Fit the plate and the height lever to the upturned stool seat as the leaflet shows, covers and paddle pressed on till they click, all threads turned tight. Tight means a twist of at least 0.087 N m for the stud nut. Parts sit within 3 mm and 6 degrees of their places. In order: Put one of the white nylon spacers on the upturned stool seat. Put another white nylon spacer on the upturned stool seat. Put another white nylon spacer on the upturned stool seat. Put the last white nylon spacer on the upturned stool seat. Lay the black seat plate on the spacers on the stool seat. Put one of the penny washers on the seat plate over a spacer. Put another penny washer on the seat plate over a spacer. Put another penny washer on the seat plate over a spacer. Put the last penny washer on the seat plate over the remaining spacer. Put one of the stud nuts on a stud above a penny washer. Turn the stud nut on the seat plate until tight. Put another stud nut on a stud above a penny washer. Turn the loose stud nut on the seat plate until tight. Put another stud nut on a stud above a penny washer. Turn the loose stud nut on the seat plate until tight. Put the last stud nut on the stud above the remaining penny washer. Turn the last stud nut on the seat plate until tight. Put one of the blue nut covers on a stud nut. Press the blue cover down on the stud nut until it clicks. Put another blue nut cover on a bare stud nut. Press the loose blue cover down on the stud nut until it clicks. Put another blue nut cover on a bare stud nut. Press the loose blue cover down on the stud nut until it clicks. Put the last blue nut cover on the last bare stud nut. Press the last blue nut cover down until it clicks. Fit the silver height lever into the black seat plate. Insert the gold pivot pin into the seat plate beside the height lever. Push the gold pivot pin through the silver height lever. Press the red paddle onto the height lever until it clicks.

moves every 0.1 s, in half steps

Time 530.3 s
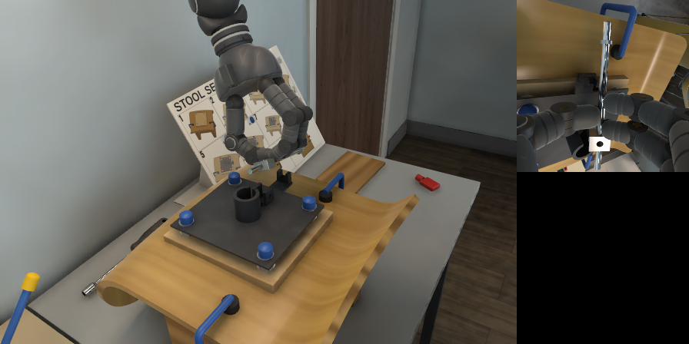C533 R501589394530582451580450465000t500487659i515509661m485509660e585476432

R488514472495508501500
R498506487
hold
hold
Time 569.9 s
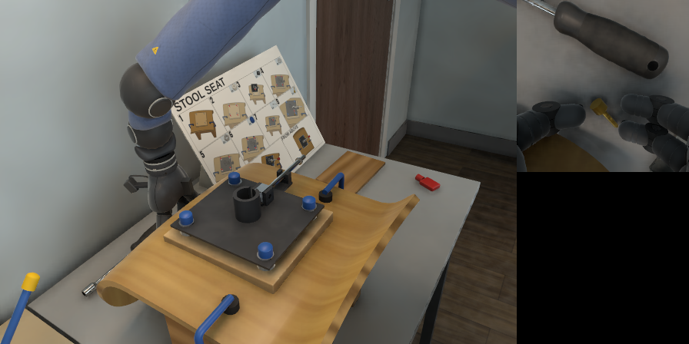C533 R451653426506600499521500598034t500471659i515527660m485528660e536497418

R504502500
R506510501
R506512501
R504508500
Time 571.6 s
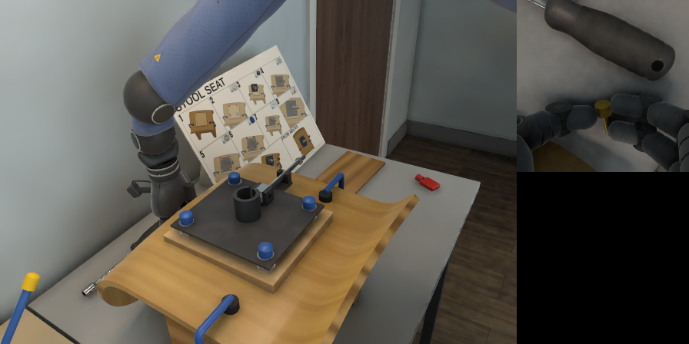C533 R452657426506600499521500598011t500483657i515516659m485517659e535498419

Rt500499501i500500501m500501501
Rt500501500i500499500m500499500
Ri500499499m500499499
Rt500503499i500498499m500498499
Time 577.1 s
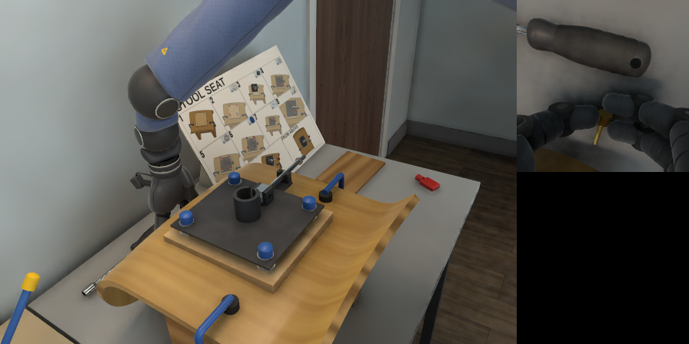C533 R450656427501600500540500591004t500485658i515508659m485516660e539500423

hold
R503494499t500505497i500498499m500493497
R503490499
R503484499i500499500
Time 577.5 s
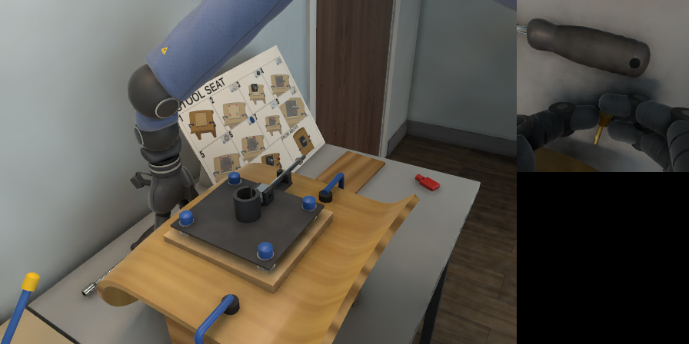C533 R450655427501600500540500591003t500486658i515505658m485516661e539500423

R501480498t500505498
R501476498
R500474500e502502501
R502478501t500505497i500499500m500491496
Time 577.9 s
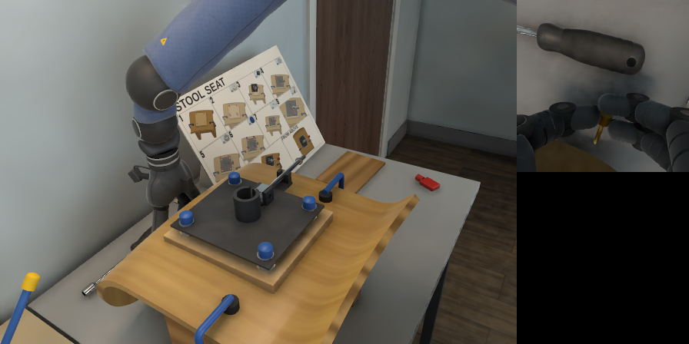C533 R450651427500600500540500591002t500486658i515505658m485516661e541498423

hold
R501494498
hold
hold
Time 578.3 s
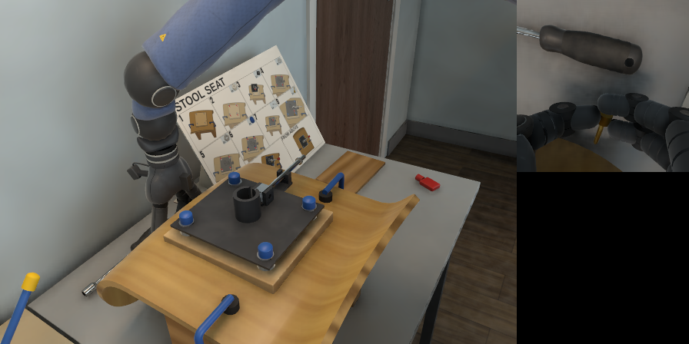C533 R450650427501600500540500591001t500486658i515504658m485516661e541497423

hold
R500486500
R496476502
R496464502
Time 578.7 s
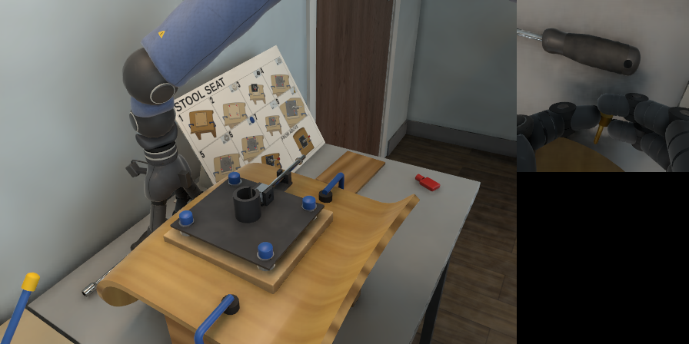C533 R449648428501600500540500591001t500486658i515504658m485516661e541496423

R497454501500506500500
R493438500499524502500
R487426502499542502500
R490420501499550502500
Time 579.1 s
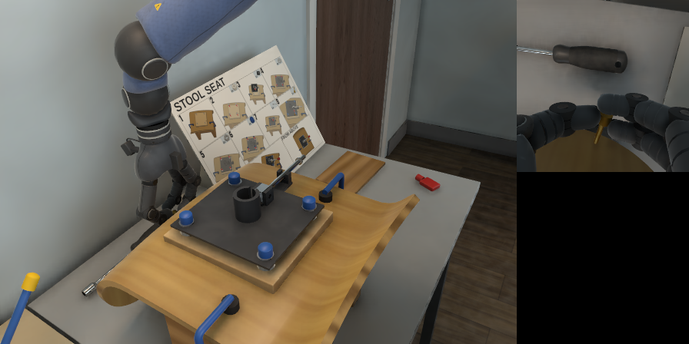C533 R447636428499600499555501584001t500486658i515504658m485516661e545492423

R497418498499554502500
R501416498500554504500
R504416498500554504500
R504416498499552502500
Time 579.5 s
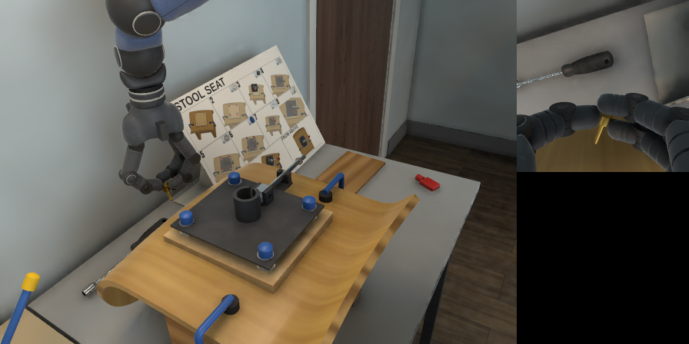C533 R447619428496600499583504555001t500486658i515504658m485516661e554488426

R505416496499554502500e518494508
R510418490501554503500
R522424482501554503500
R531428474501554503500
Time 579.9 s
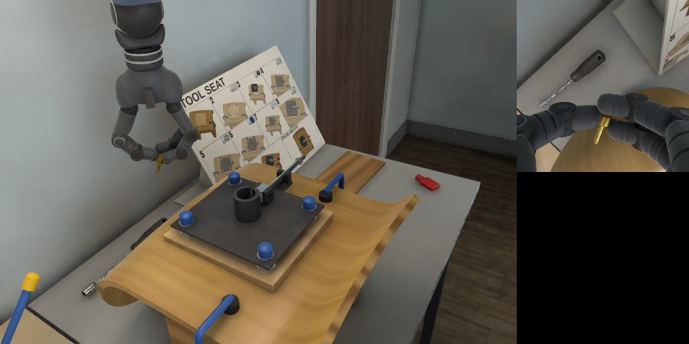C533 R448604427494600500597506522001t500486658i515504658m485516661e562485429

R542436467502552501500t500505498m500490495
R551446460503552502500e536486509
R554458455503552502500e534468497
R558466451502554501500e532460488
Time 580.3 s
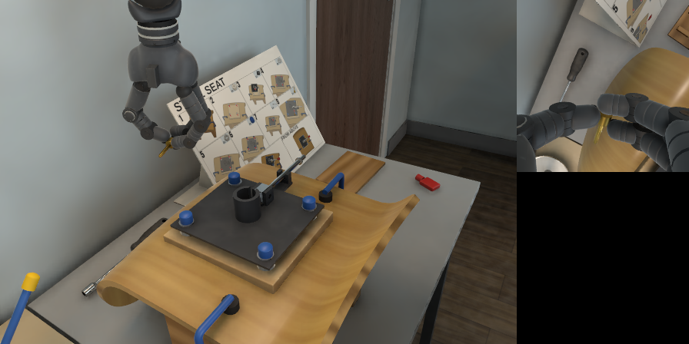C533 R458591419492600505597509478002t500486659i515504658m485516661e572480431

R562472448502554501500e532454481
R564480449502554501500e529468489
R564484449502554501500e525466484
R564488449502554501500e519462479
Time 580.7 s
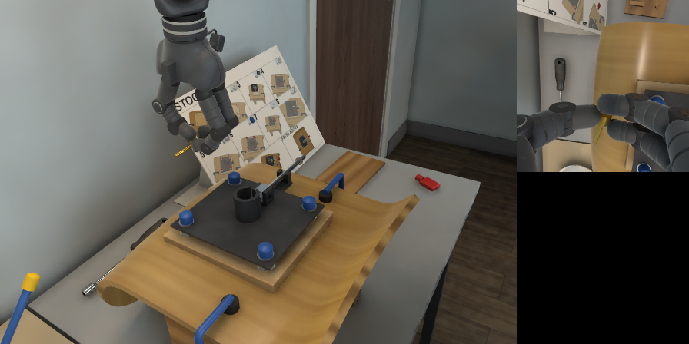C533 R471587408493599510580512441002t500486659i515504658m485516661e580471428

R565490447503554499500e513474485
R564492445503554499500e510478487
R563494446503554499500e509462473
R563494446503554499500e507464472
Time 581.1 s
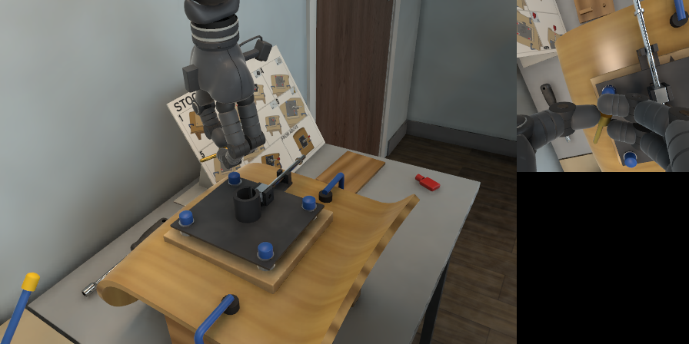C533 R485585397497599515551514415002t500486659i515504658m485516661e583463422

R565496447503554499500e504484486
R565496447503554499500
R564498449503554499500
R562500448501554498500
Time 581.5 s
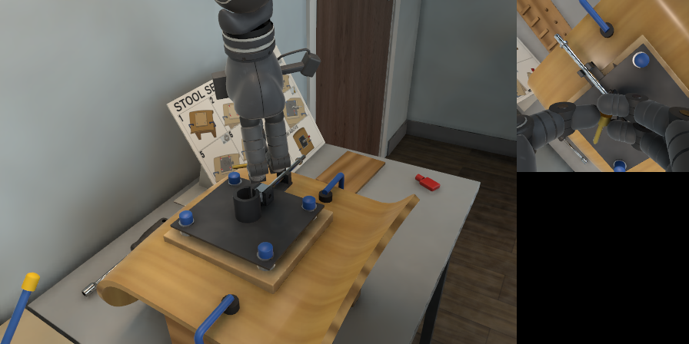C533 R498585386503598517513517402002t500486659i515504658m485516661e585459420

R561504450502554497500
R552516454502554497500e483496490
R540528467502548497500e480480475
R523536483501534498500e478492485
